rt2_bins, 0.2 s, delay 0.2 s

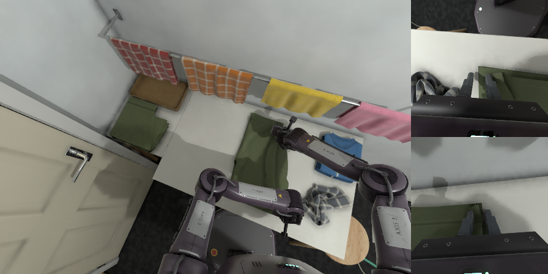R 671 -183 26, 59 -21 -78, -34 -94 0, 24. L 235 -157 25, -7 -19 -98, 33 92 -20, 24. Base. Camera 289 128 988, 32 10 -94, 5 -99 -9

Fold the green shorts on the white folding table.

0 124 125 132 128 128 128 187 129 125 132 123 130 128 187 128 128 128
